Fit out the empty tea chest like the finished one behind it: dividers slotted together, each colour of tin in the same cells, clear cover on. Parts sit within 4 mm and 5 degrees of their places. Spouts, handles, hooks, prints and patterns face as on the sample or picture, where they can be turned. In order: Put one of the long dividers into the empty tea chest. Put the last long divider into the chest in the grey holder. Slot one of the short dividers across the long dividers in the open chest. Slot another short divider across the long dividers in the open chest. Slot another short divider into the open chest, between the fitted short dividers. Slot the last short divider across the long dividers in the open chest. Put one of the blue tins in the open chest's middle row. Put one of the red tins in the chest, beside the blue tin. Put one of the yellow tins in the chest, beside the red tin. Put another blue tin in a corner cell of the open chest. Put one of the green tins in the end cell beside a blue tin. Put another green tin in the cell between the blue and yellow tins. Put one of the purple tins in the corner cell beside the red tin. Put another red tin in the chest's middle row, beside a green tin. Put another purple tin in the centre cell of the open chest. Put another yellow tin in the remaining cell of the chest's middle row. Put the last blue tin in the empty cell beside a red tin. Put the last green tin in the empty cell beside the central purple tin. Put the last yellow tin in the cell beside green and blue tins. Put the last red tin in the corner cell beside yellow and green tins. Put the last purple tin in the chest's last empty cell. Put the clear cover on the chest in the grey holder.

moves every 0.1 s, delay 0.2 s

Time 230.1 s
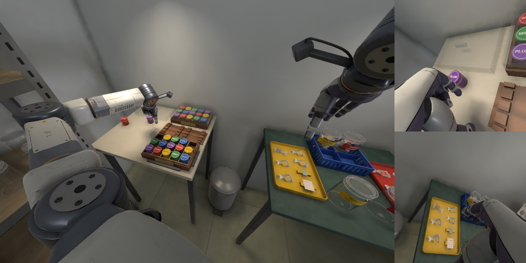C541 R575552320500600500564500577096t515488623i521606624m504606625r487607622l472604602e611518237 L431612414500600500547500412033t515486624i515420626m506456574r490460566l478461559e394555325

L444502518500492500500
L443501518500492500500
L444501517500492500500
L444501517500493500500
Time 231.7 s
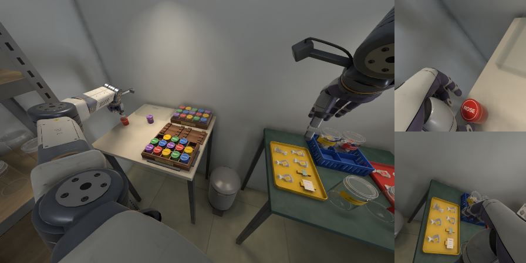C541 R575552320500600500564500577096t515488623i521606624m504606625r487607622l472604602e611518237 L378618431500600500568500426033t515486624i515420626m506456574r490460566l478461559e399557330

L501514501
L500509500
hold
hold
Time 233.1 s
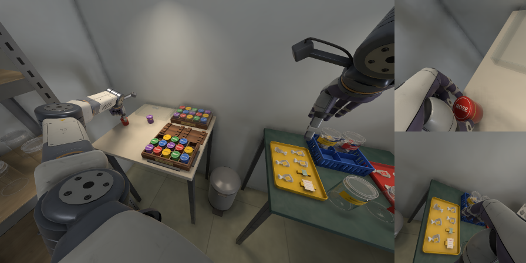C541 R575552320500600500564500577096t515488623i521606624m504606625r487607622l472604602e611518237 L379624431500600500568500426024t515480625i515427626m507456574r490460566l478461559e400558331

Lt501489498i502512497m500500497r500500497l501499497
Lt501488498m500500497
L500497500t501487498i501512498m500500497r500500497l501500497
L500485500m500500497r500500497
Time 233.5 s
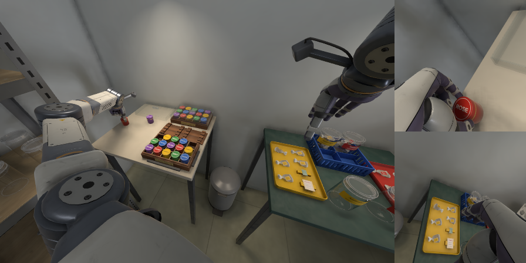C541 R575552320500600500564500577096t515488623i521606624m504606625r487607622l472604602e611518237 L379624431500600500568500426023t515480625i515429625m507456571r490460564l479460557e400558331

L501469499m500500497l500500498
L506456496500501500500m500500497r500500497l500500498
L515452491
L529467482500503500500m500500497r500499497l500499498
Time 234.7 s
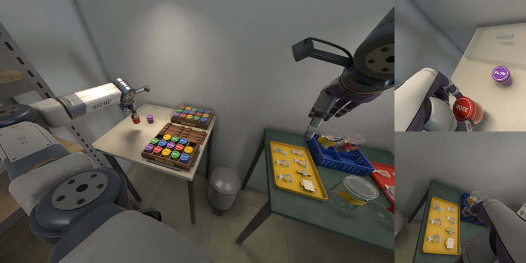C541 R575552320500600500564500577096t515488623i521606624m504606625r487607622l472604602e611518237 L415605408500600501556501417023t515480625i514429626m507455563r490458557l478458551e387551315

L553502466499507499500
L553502468499507499500
L551503469499507499500
L540506475499505500500
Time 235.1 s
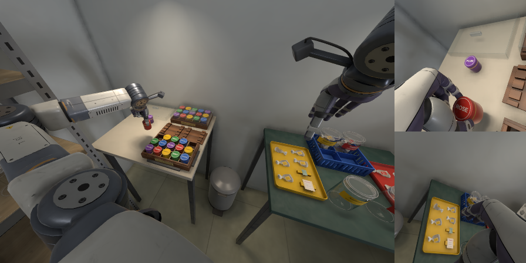C541 R575552320500600500564500577096t515488623i521606624m504606625r487607622l472604602e611518237 L435606395500600500548501413023t515480625i514429626m507455563r490458556l478458551e387551315

L527510483500503500500
L514508491
hold
hold
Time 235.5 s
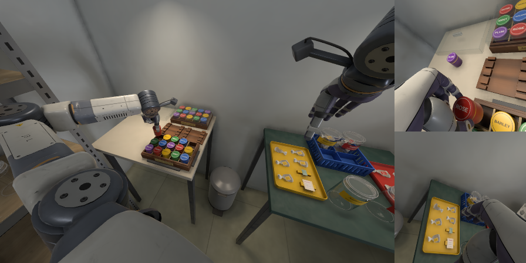C541 R575552320500600500564500577096t515488623i521606624m504606625r487607622l472604602e611518237 L447609387500600501544501410023t515480625i514429626m507455563r490458556l478458551e389552318

hold
L499509501499501499500
L499518502
L498522502
L499520501
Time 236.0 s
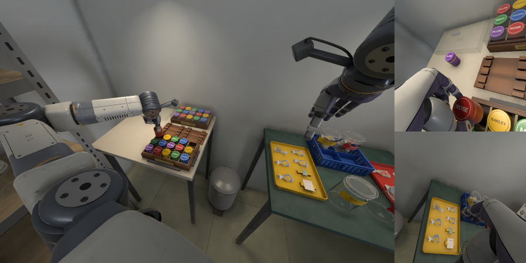C541 R575552320500600500564500577096t515488623i521606624m504606625r487607622l472604602e611518237 L447611387501600500543500410023t515480625i514429626m507455563r490458556l478458551e389552318

L500520500
L500522499
L500515500
hold
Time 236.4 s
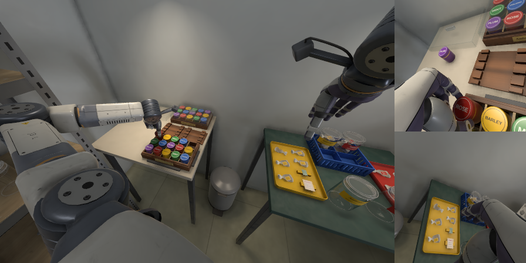C541 R575552320500600500564500577096t515488623i521606624m504606625r487607622l472604602e611518237 L447619388501600500543499410023t515480625i514429626m507455563r490458556l478458551e390552319

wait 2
Lt500494499i501506499
Lt499500500i500501500
Lt500502500i500498500
Lt500504500i500496500
Lt500508500i500491500m500501503r500500502l500501501
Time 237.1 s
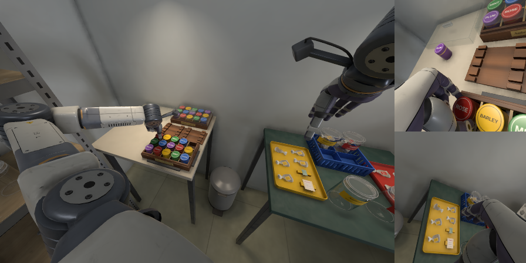C541 R575552320500600500564500577096t515488623i521606624m504606625r487607622l472604602e611518237 L447622388501600500543499410025t515481625i514428626m507455563r490458556l478458551e390552320

Lt500506500m500501507r500500504l501503503
Lt500502500i500496500m500502507r500501503l501502505
Li501500500m500500506r500501506
L500493501m500500505l500500502
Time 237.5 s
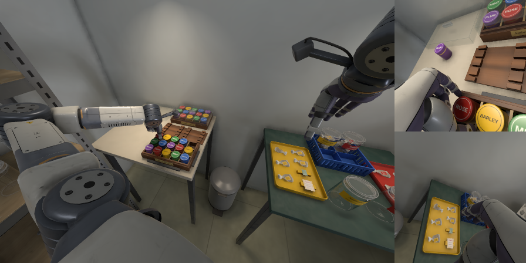C541 R575552320500600500564500577096t515488623i521606624m504606625r487607622l472604602e611518237 L447622388501600500543499410035t515488625i514419626m507457569r490458560l478461554e390552320

L500481501r500501505l500499503
L495475510r500500502
L486479524500499500500r500500502l500500502
L478488539l500500501
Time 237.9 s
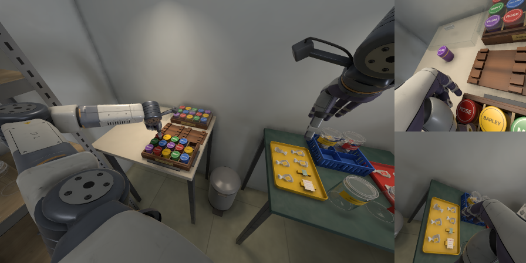C541 R575552320500600500564500577096t515488623i521606624m504606625r487607622l472604602e611518237 L446616389501600500543500410033t515487625i515420626m507457574r490460565l478460557e389552319

L474496547500498500500
L473500549l501500501
L472500549501498501500
L472500548
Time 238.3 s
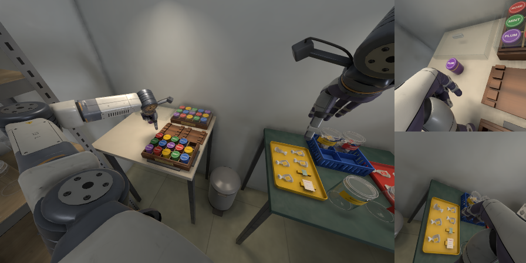C541 R575552320500600500564500577096t515488623i521606624m504606625r487607622l472604602e611518237 L437613406501600499545499411033t515487625i515420626m507457574r490459566l478460558e392553322

L472500549501498500500l500501501
L473500549501498500500
L474501547
L478506539501499501500
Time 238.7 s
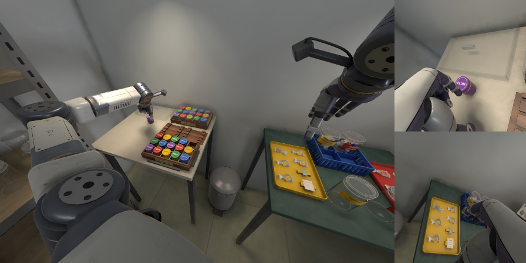C541 R575552320500600500564500577096t515488623i521606624m504606625r487607622l472604602e611518237 L426613425501600499547499412033t515487625i515420626m507457574r490459566l478461559e398556329

Re500500500 L486513526e517505515
L493515513501499501500
hold
hold
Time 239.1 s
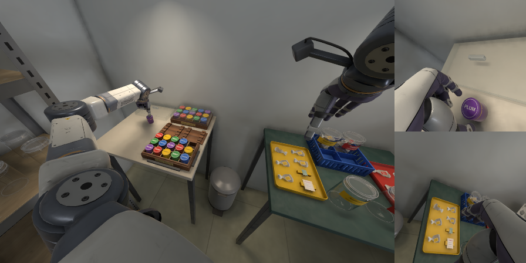C541 R575552320500600500564500577096t515488623i521606624m504606625r487607622l472604602e611518237 L420617436500600500548500412033t515487625i515420626m507457574r490459566l478461560e405559335

L500501500500500500500
hold
hold
L500507500
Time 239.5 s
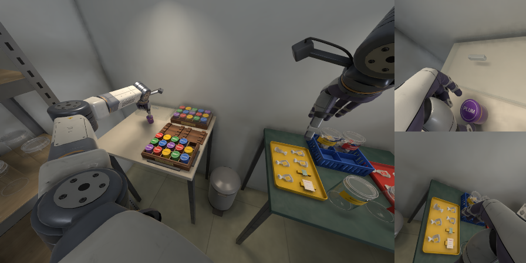C541 R575552320500600500564500577096t515488623i521606624m504606625r487607622l472604602e611518237 L420618436500600500548500413033t515487625i515420626m507457574r490459566l478461560e405559336

L500513500
L500516500
L500514500
L500509500
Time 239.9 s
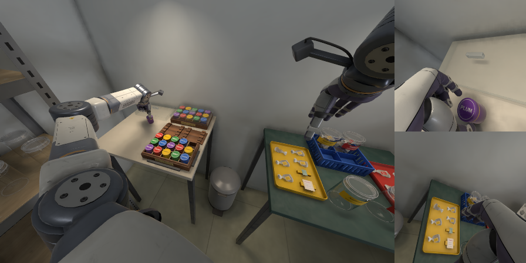C541 R575552320500600500564500577096t515488623i521606624m504606625r487607622l472604602e611518237 L420622436500600500548500412033t515487625i515420626m507457574r490459566l478461560e406560336

hold
hold
hold
Lt500495500i500505500
hold
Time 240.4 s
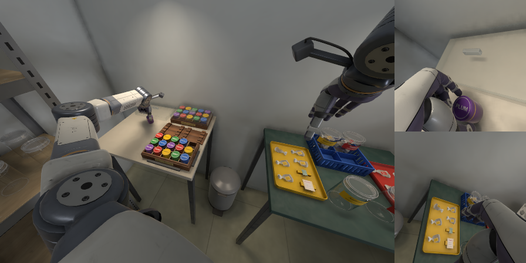C541 R575552320500600500564500577096t515488623i521606624m504606625r487607622l472604602e611518237 L420624436500600500548500412033t515486625i515420626m507457574r490459566l478461560e406560336

Lt500495500i500506500
Lt500495500i500506500
Lt500495500i500507500
Lt500499500i500502500
Lt500496499i500506499
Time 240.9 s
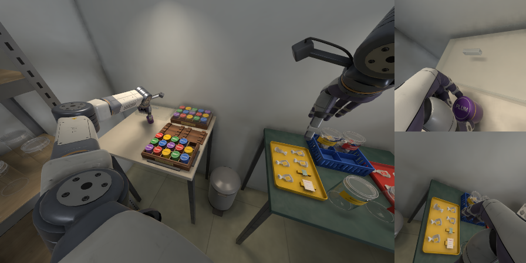C541 R575552320500600500564500577096t515488623i521606624m504606625r487607622l472604602e611518237 L420624436500600500548500412024t515481625i515427626m507457574r490459566l478461560e406560336

Lt501491498i501510498m500500498r500500497l501499498
Lt501487497i501513497m500500497
Lm500500497r500500497l501499497
L500492500t501487498i502513497m500500497r500500497
L500479500m500500497l501500498
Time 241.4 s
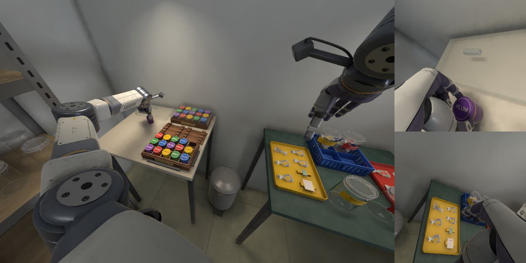C541 R575552320500600500564500577096t515488623i521606624m504606625r487607622l472604602e611518237 L420624436500600500548500412022t515480624i515429626m507456571r490459564l479460558e406560336

L502464498m500500497r500500497l500500498
L505453495
L515458487i501513497m500500497r500499497l500500498
L529475475
